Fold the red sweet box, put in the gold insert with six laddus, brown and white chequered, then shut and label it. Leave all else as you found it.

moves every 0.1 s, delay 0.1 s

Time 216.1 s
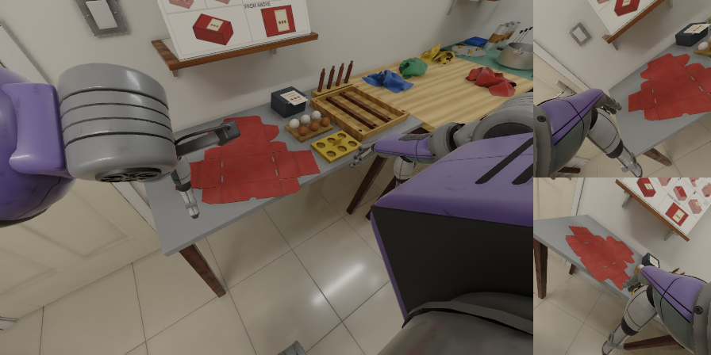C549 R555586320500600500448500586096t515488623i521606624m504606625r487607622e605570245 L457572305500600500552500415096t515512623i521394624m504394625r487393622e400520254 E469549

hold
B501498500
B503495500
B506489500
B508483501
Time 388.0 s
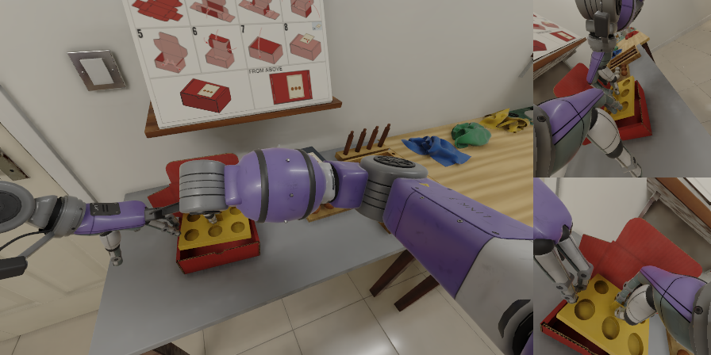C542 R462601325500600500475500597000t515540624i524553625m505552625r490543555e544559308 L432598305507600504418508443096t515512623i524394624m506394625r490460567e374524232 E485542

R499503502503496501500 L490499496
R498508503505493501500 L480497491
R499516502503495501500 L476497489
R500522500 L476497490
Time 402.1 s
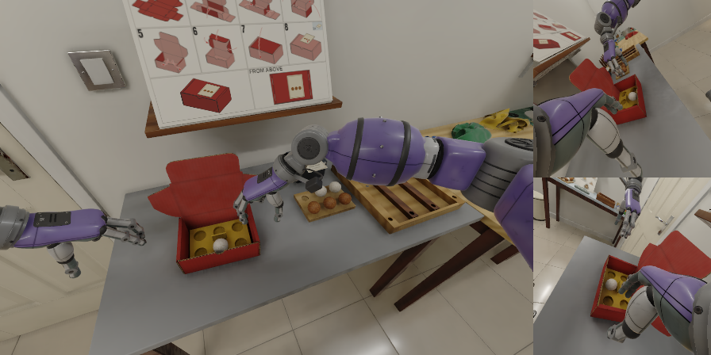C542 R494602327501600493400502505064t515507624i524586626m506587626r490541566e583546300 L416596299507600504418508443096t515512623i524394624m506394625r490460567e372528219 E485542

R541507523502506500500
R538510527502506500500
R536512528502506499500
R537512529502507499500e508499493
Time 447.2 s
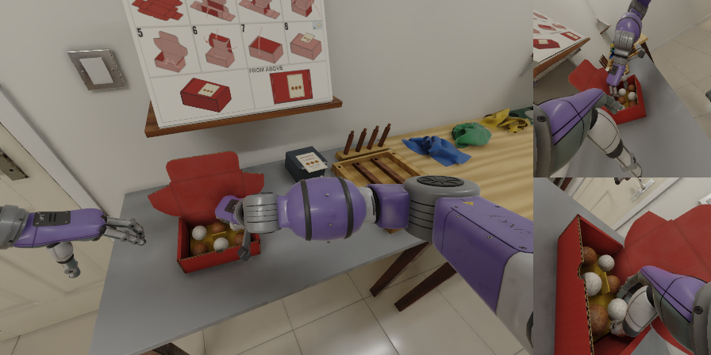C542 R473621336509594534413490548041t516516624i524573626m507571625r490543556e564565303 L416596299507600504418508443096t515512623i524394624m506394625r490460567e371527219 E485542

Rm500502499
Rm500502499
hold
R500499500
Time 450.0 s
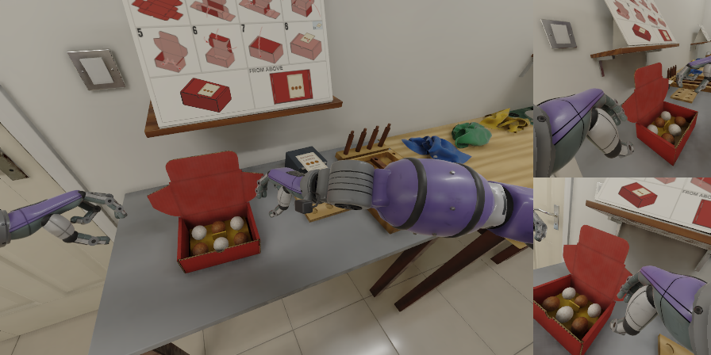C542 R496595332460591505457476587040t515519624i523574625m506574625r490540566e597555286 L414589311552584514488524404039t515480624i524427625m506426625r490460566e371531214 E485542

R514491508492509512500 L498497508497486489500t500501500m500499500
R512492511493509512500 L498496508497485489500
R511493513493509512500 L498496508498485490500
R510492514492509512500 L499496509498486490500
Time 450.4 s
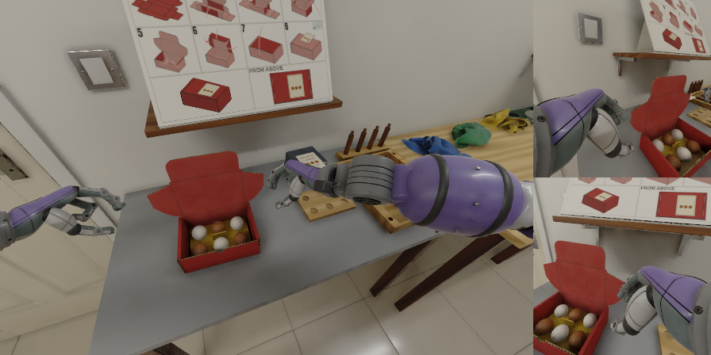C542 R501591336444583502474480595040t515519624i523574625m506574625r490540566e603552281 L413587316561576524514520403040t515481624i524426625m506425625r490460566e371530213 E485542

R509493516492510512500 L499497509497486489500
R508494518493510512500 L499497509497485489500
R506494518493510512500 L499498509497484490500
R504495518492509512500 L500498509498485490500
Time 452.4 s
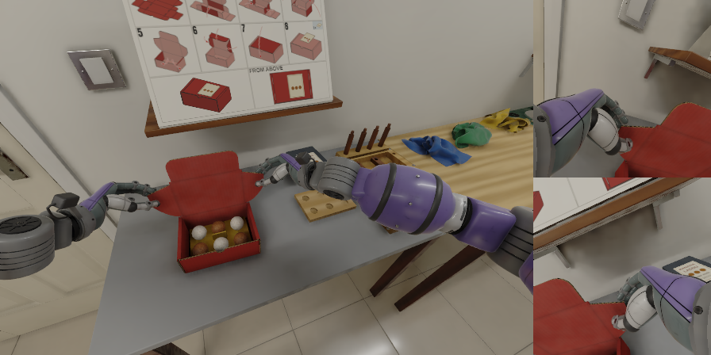C542 R490593353418557506507500600026t515526624i523568625m506566625r490540566e592566285 L424593334566557548559500419026t515474624i524434625m506434625r490460566e374532233 E485542

Rt500504500i500497500m500495500 L500500501t500496500i500505500m500505500
Rt500504500i500497500m500495500 Lt500496500i500505500m500505500
Rt500504500i500497500m500495500 Lt500496500i500505500m500505500
Rt500505500i500496500m500495500 Lt500496500i500506500m500505500
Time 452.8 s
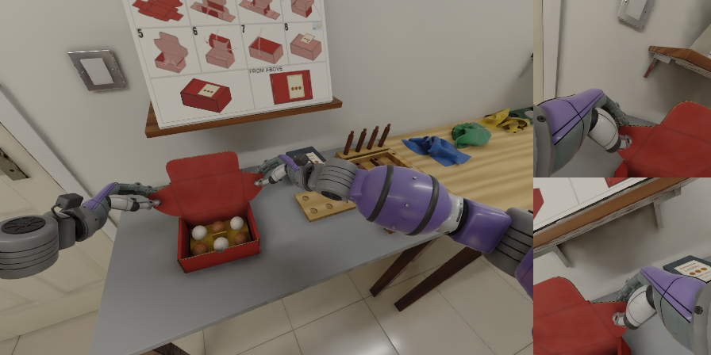C542 R490594353418557506507500600016t515531624i523565625m506560625r490540566e591567285 L425594334566557548559500419015t515470624i524440626m506440625r490460566e375533234 E485542

Rt500505500m500495500 Lt500495500i500506500m500505500
Rt500505500i500496500m500495500 L500500500t499495500i500506500m500505500
Rt500505500i500496500m500495500 Lt499495500i500506500m500505500
Rt500501500m500497500 Lt500495500m500504500
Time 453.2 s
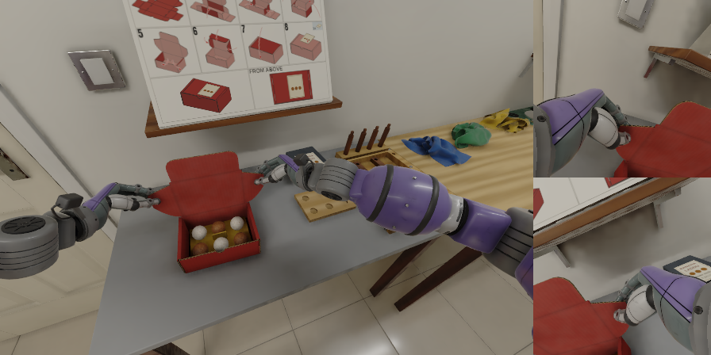C542 R490594353418557506507500600006t515536625i523560625m507555626r490540566e591567285 L425594334566557548559500419004t515465625i524447626m506446626r490460566e375533234 E485542

Rt500500499i500496500m500500499 Lt501490496i499505497m500505497
Ri500496500 Lt502480492i497509495m499509494r500500497
Ri500496500 Lt504472487i496512494m499513492
Ri500496500 Lt504474488i497511495r500500497
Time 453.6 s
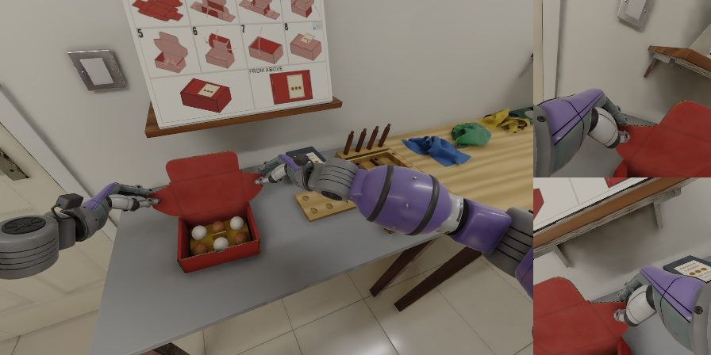C542 R490594353418557506507500600004t515536624i523556625m507555625r490540566e591567285 L425594334566557548559500419000t515462624i523450625m507447625r490460564e375533234 E485542

Rt500499500i500496500 Lt504474488i497512495m497514493r500500497
Rt500505499i500499499m499497499
Rt501516495i499495497m499492496r500500497 Lm496514492r500500497
Rt503525490i498491495m499488494
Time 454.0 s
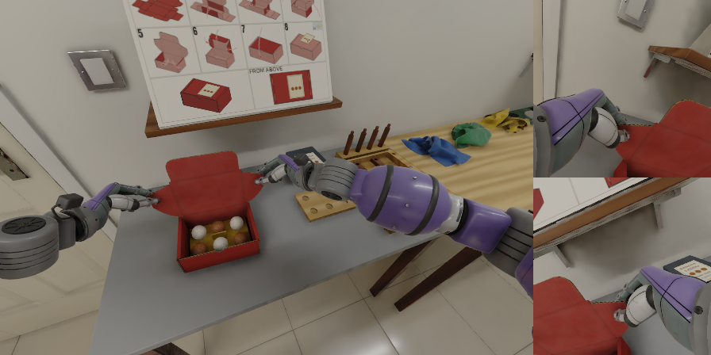C542 R490594353418557506507500600001t515537624i523552625m506554625r490540566e591567285 L425594334566557548559500419000t515461624i522450625m509448625r490460561e375533234 E485542

Rt503525489i497489495m499487493r500500497 Lr500499497
Rt503524489i497489495m499487493r500500497 L499500500
Rr500500497
Ri498488495m499487493r500500497 Lr500499498
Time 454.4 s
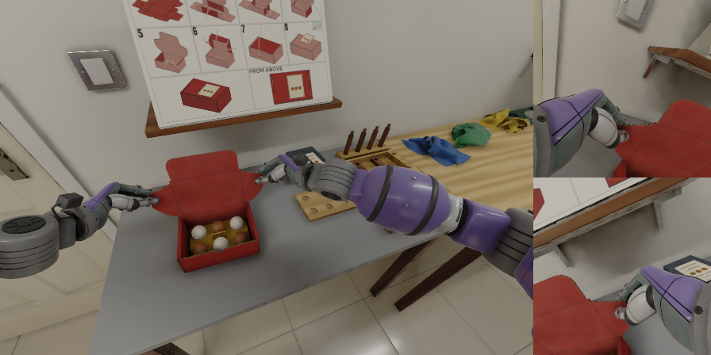C542 R490594353418557505507500600000t515540623i523552624m507554625r490540562e591567285 L425593334566557548559500419000t514461624i522450625m504448625r490459557e375533234 E485542

Rr500500497
R501500498500503500500 L500501498500496500500
R501500494500508500500i496489495r500501497 L502501494500491500500e499505497
R501500491500512500500e497514493 L503501492500487500500e499509497
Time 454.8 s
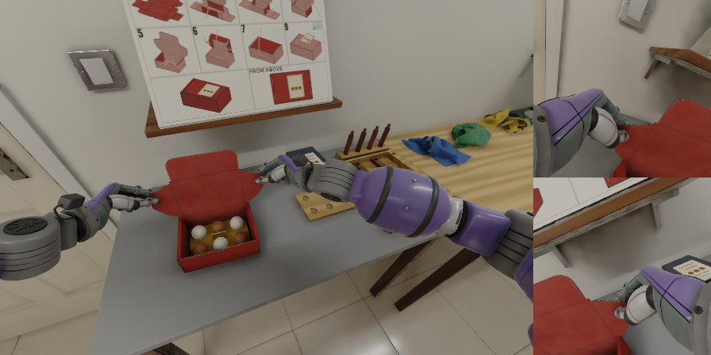C542 R490594352419557508510500599000t516540623i525551624m508553625r490540558e591567285 L425593334564557551562500421000t514461624i522450625m504448625r490458556e375533234 E485542

R500499490500514500500e494516494 L504502491499486500500e501512499
R500499491500514500500r500501499e491517494 L504502492499486500500e501513502
R499500492500514500500e489517495 L505502493500486500500e503514505
R498500491500514500500 L507501493500486500500e504516507
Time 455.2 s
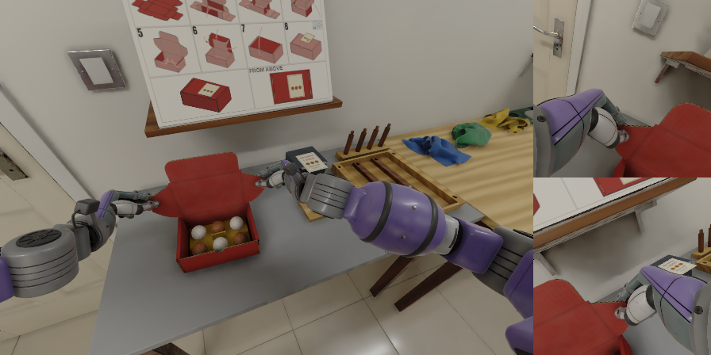C542 R491594349422558525530500595000t515540623i523551624m508554625r490542556e589574282 L426593331552557563577500436000t513461624i522450625m504447625r490458556e375537233 E485542

R497500489500512500500t504524489m497485492r500501499 L509501492499487500500e505516509
R495500488500511500500 L510501491499489500500e506516510
R494500487500511500500 L511501491500489500500e507518511
R492502485500513500500 L515502492500487500500e511522517
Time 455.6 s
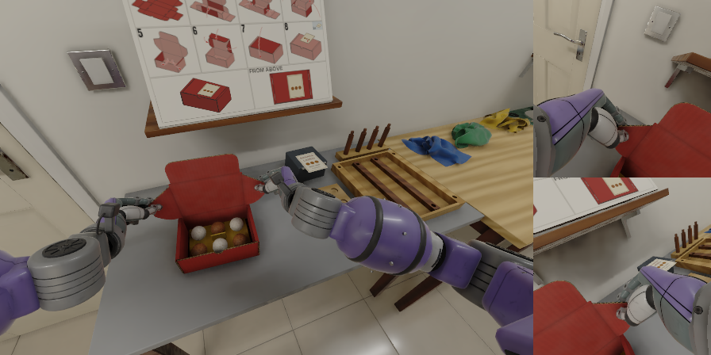C542 R490593345428557539548500588000t512540623i523551624m501554625r490543555e583581280 L428593327539558571587500451000t513461624i522450625m504447625r490458556e376544236 E485542

R487502482500514500500 L522502492500486499500e518527525
R486502484499511500500 L521502494500488499500e517524523
R490501492499505500500t506524489m504489494 L513502497t503475489m501511494r500499500
hold
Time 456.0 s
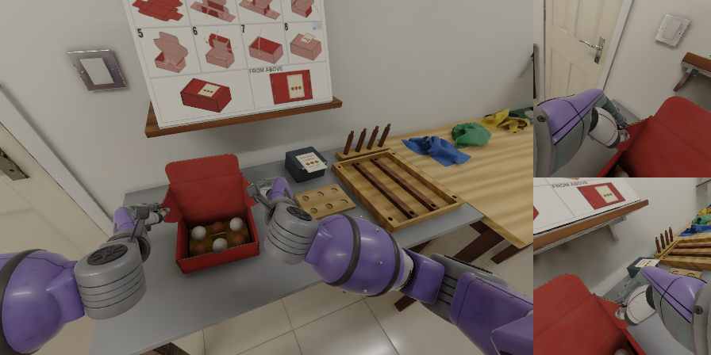C542 R487594339436557551563500578000t514539623i523552625m502550624r490543555e572589279 L434594324526557578595500468000t515461624i522448625m504450624r490458556e382553244 E485542

R496501499
R497500499500499500500
Lt501474488i498514494m502509495
hold
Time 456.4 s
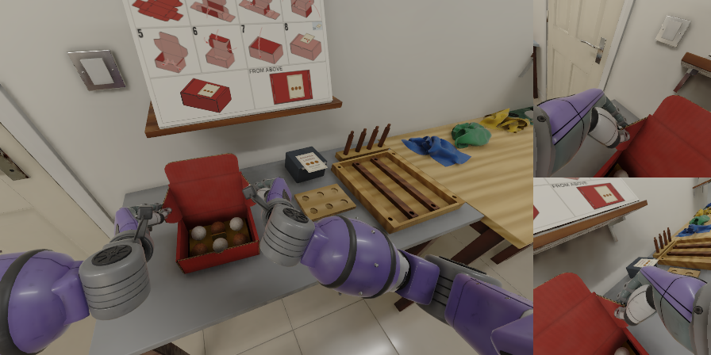C542 R487594339437557552564500577000t516539624i523552625m507551624r490543555e571590279 L435594324525557578595500469000t515462624i522448625m503450624r490457556e383554245 E485542

R494501497499500500500t502522490i498490495m498492495 L507502500499499500500t500476490i499512495m502507496
R486503490496504499500t501519492i498491496m498494496 L517504499496495499500t500480492i500510496m501506497e515515517
R481506483493507498500t501517493i498492497m499495497 L525507496493493498500t499482492i500509496m500505497e522523521
R487511480488504496500t501515494i498492497m500495498 L522512490488496496500t498483493i499508497m499505498e517522512
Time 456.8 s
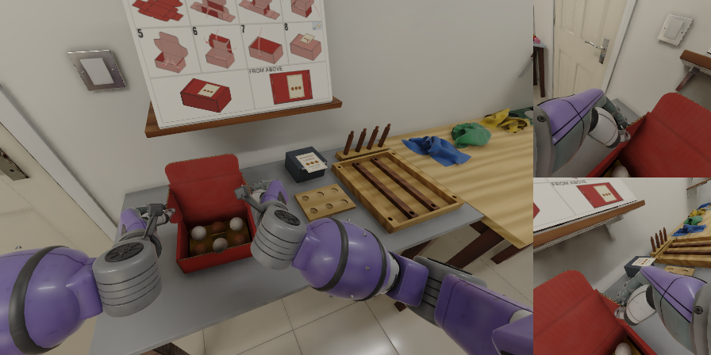C542 R484594337440559554568502573000t516539624i524554625m505552624r490543555e567591279 L438594324521560577597499475000t516463624i523447626m507450624r490457556e385557248 E485542

R495516481485500495500t500514495 L515517487485500495500t496483494m499505498e509518500
R498520484484497495500t499512495 L512519488485502495500t496484494e505516495
R498522487485497496500t499512496 L510521490485503495500t497485494i497511496e504514495
R498524490487497496500t499512496i498489496m500494497 L507524493487503496500t499486495m499506497
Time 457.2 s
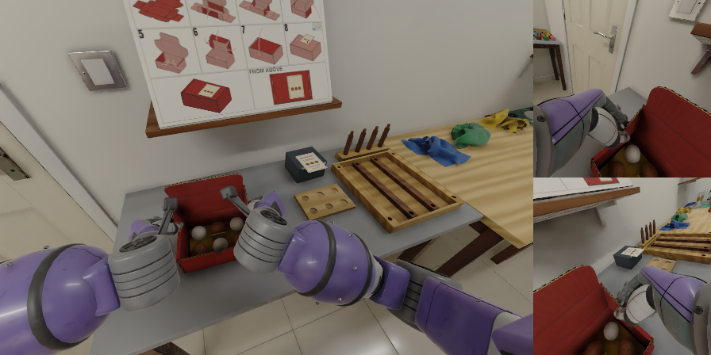C542 R484600330446572544571511569002t516538624i524557626m506553625r490543555e559594280 L442600318521572566597489480002t514463624i525444627m507448625r490457556e390565250 E485542

R499524492489497497500m500495498 L505524494490503496500m499505497
R500519496m500497498 L503518497
R500513498 L502512498m500503498
L502507499t501484495
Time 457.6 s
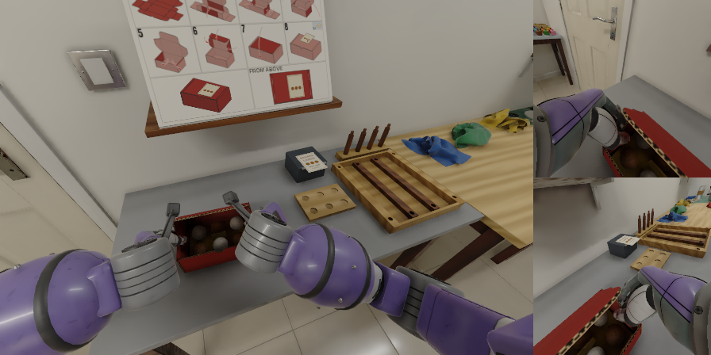C542 R486608327448578536571516568002t515537624i525556626m506552624r490543555e559596277 L442608314525578558597484480002t513464624i525444627m506449625r490457556e390568247 E485542

R497505499t501514495
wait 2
R497503500t501509497i498494498m500498499
Rt500502500i499498500m500499500
Rt500499500i500501500m500501500 Lt502485495
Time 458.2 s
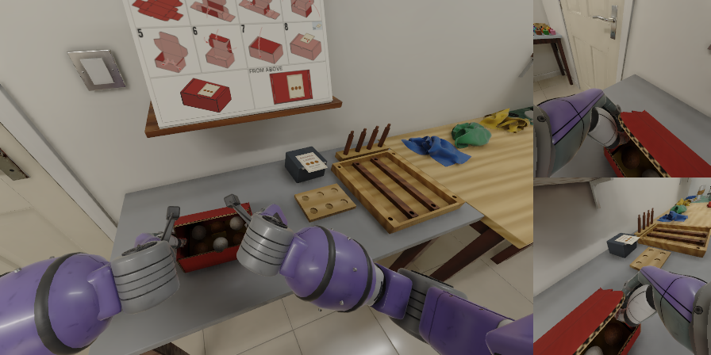C542 R486609326448578536571516568002t515537624i525556626m506552624r490543555e560596276 L442609314525578558597484480003t513464624i525444627m506448625r490457556e390568246 E485542

Rt500499500i500501500m500502500
Rt500498500i500502500m500503500
Rt500498500i500502500m500503500
Rt500493499i500507499m500509500r500499503 Lt503485495i497512496m500503499
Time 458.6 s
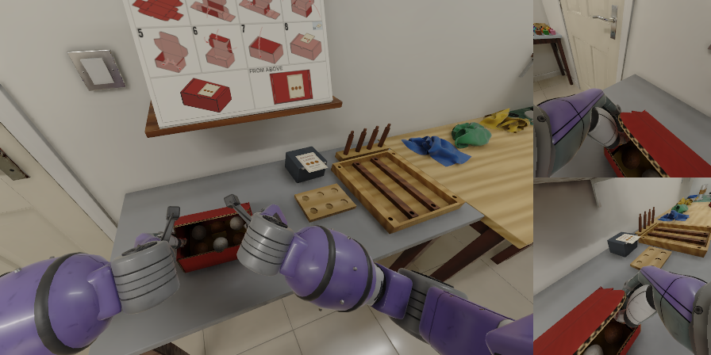C542 R486609326448578535571517569006t515535624i525558626m506554624r490543555e560596276 L442609314525578558597484480003t513464624i525444627m506448625r490457556e390568246 E485542

Rt500489500i500513499m500514501r500498506
Rt500492500i500513499r500497506
Ri499510499r500499506 Li496513495
Ri499501500r500500505
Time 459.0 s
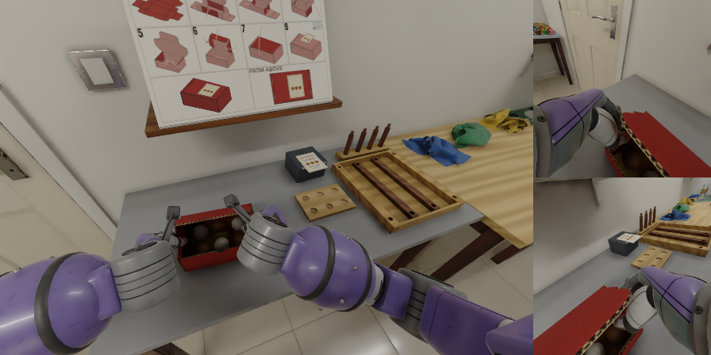C542 R485609326448578534570517569028t515525624i525570625m506567625r490541561e560596276 L442609314525578557597484480002t514463624i525445627m507448625r490457556e390568246 E485542

Ri499497501m500501500
Ri500496501r500500502
R501497499i500497500 Lt503485495
R503495498
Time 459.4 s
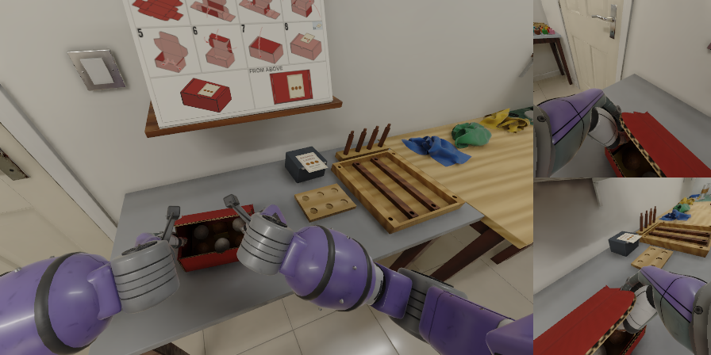C542 R485609326448578534570517569030t515525624i524570625m506569625r490540566e560596276 L442609314525578557597484480001t514463624i525446626m507448625r490457556e390568246 E485542

R505494496
R506495492
R507498488e507499498
R508500485
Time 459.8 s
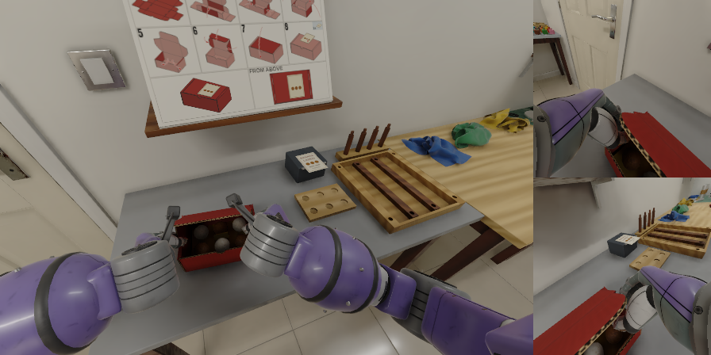C542 R487607324447578534570517570030t515525624i524569625m506569625r490540566e561596276 L442609314525578557597484480001t514463624i525446626m507448625r490457556e390568246 E485542

R509500484
R513500487
R522499497 Lt504485495i496513495m499502499
R531499506
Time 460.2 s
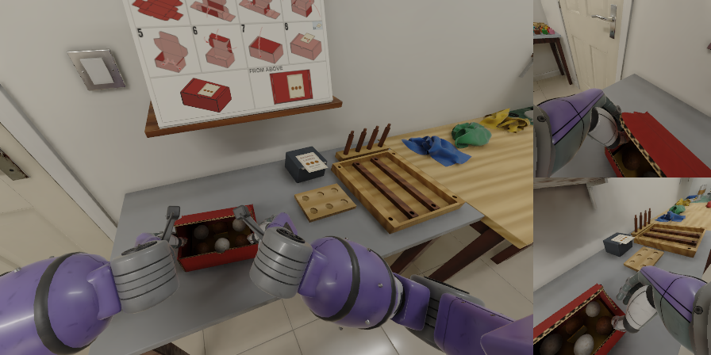C542 R491607318447578534570517570030t515525624i524569625m506569625r490540566e566596273 L442609314525578557597484480001t515463624i525446626m507448625r490457556e390568246 E485542

R535498511e537484495
R530498509e533483497
R517499505e518490498
Re505497499
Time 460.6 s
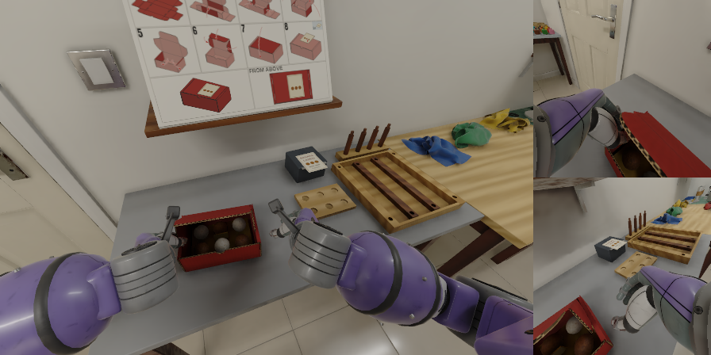C542 R505606321447578534570517570030t515525624i524569625m506569625r490540566e580590270 L442609314525578557597484480001t515463624i524446626m506449625r490457556e390568246 E485542

hold
hold
hold
R494488505503495495500t500498500i500501500m500501500
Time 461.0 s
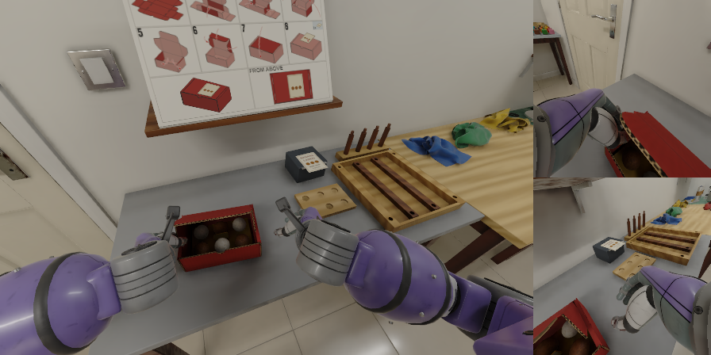C542 R506606321448578534570517570030t515525624i524569625m506569625r490540566e582589270 L443609314525578557596484480001t515463624i524446626m506449625r490457556e390568246 E485542

R489476510505489491500t500493500i500507500m500507500
R487472512506487489500t500487500i500512500m500512500
R487472511507487489500t500484500i500516500m500516500
R487472510507487489500t500482500i500517500m500517500e489485525
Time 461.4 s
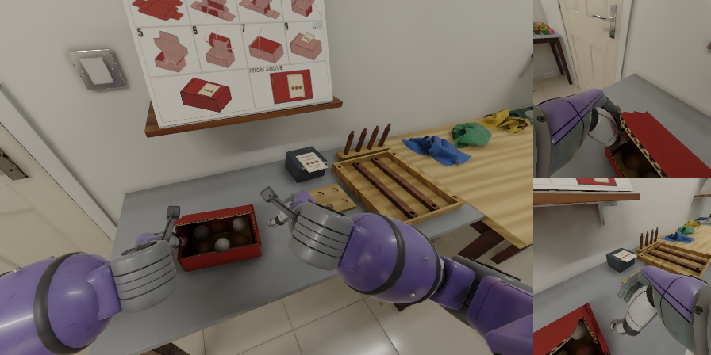C542 R502596325453582532560503580048t515516624i524578625m506578626r490540566e578587277 L443609314525578557596484480001t515463624i524446626m506449625r490457556e390568246 E485542

R488472509507487490500t500482500i500518500m500518500e491483524
R488472508507487490500t500482499i500517500m500518500e492483521
R489473506506487490500t500486498i500513499m500514499e492484519 Lm500501500
R489474505506487490500e492483518
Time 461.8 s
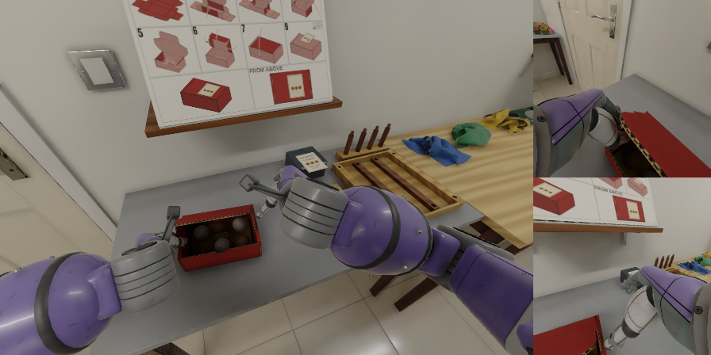C542 R497584329460586533542485589094t515492624i524602625m507601626r490540566e574581288 L443609314526578557596483479001t515463624i524446626m506449625r490457556e390568246 E485542

R489475504507487489500
R487478502507487490500m500501500
R485482500507487490500
R482487499507487490500
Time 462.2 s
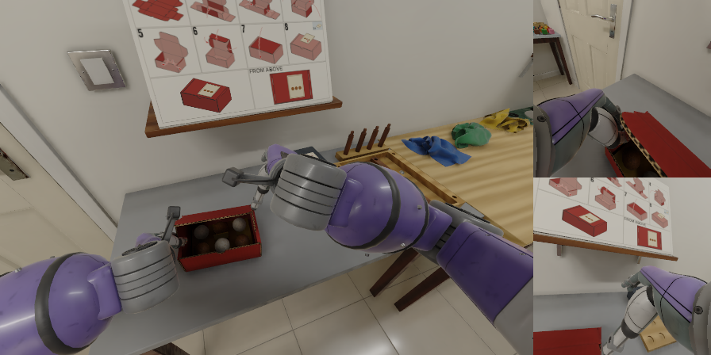C542 R491573330469588535517469594096t515487623i524605624m507606625r490540566e569573296 L443609314526578557596483479001t515463624i524446626m506448625r490457556e390568246 E485542

R479491498506487490500
R475495497506487489500
R472499495507487489500e482491511
R471502494507487490500
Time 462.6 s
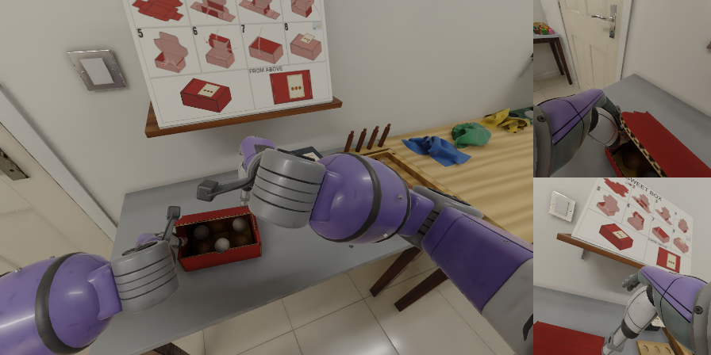C542 R482571329476589538496460592096t515487623i524605624m507606625r490540566e564570300 L443609314526578557596483479001t515463624i524446626m506448625r490457556e390568246 E485542

R471502494507487490500
R472503494506487490500
R473504494506488491500
R483508496504492494500
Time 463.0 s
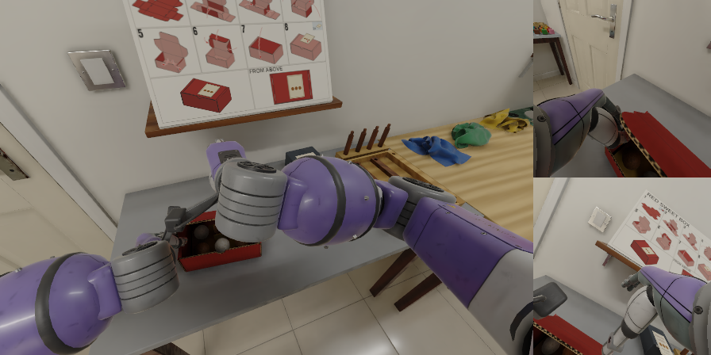C542 R470572327482589543472454584096t515487623i524605624m507606625r490540566e555567304 L443609314526578557596483479001t515463624i524446626m506448625r490457556e390568246 E485542

R494511499e500501500
R500512498e504503498 Li496515494
R501510497
R501506497t501500500 L501501501
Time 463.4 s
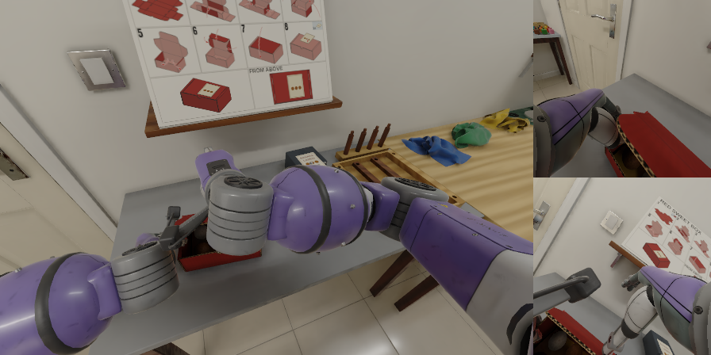C542 R467576325483588544467453582096t514488623i524605624m507606625r490540566e553568304 L443609314526578557596483479001t515463624i524446626m506448625r490457556e390568246 E485542

R501503499 Li497513494m500501500
hold
L501500500499500500500
Rt501498499 L500500500
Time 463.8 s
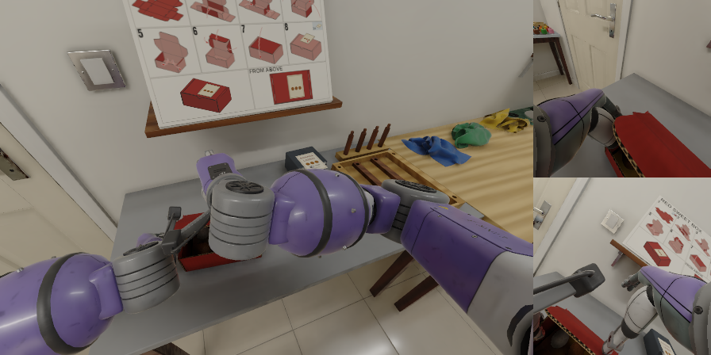C542 R467577325483588544467453582096t515489623i524605624m507606625r490540566e554568303 L443609314526578557596483479001t515463624i523446626m506448626r490457556e390568246 E485542

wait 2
Rt501498499 Lt502493498i499507498
Lt500499500i500499500m500500501
Lt500501500m500499500
Rt501500500 Lt500501500i500499500m500498500
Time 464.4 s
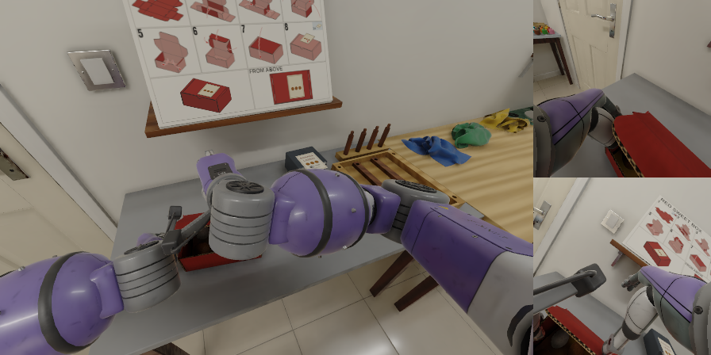C542 R467577325483588544467453582096t515489622i524605624m507606625r490540566e554568303 L443609314525578557596483480003t515464625i523445626m506448626r490457556e390568247 E485542

Rt501501500 Lt500502500i500498500m500497500
Rt501502501 Lt500503500i499497500m500496500
Rt501503501 Lt500508500i500490499m500489500r500502504
Lt501512499i500487499m500485499r500501505
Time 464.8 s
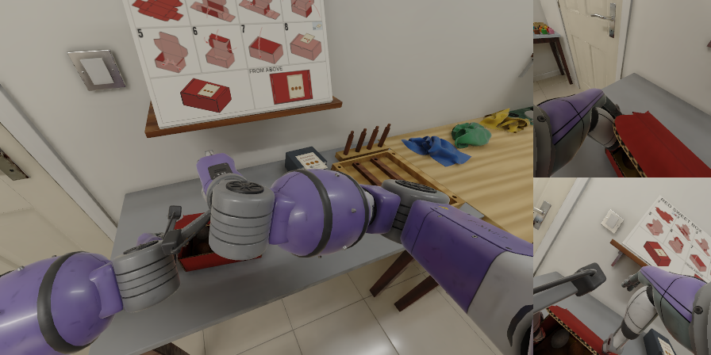C542 R467577325483588544467453582096t516490623i524605624m507606625r490540566e554568303 L443609314526578556596483479009t514467625i522442626m506444626r490457556e390568246 E485542

Lt501508500i501490500r500501505
Li501495500m500494500r500501506
Rt499496500
Rt499496499 Lr500501504
